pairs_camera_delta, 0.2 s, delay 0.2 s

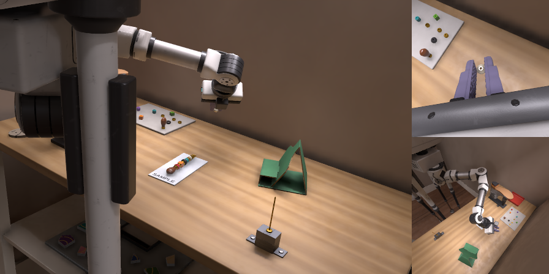R 32 -92 1293, -12 35 93, 99 4 12, 14. Base. Camera 572, 9 -91 -41

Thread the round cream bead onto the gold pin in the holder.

position x=+75 y=+25 z=-75 rotation rx=-0.8 ry=+9.9 rz=+4.5 grip=-14 | base forward=+0 left=+0 turn_left=+0.0
